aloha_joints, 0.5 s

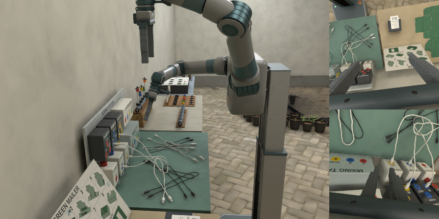R joints 80 41 -86 116 70 -66 73, 609 -89 247, 28 35 -90, -12 94 32, 25. L joints -12 135 28 75 132 -109 8, 479 511 713, 0 0 -100, 0 100 0, 128. Torso joints 827. Base. Camera 288 1671 887, 11 -94 -31, -99 -11 -3
[-0.204, 2.356, 0.494, 1.306, 2.301, -1.901, 0.148, 1.00, 1.390, 0.712, -1.507, 2.018, 1.224, -1.158, 1.267, 0.20, 0.827, 0.000, 0.000, 0.000]

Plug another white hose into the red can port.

[-0.205, 2.357, 0.494, 1.305, 2.300, -1.901, 0.148, 1.00, 1.362, 1.056, -1.556, 2.204, 1.175, -1.072, 0.949, 0.20, 0.826, 0.000, 0.000, 0.000]
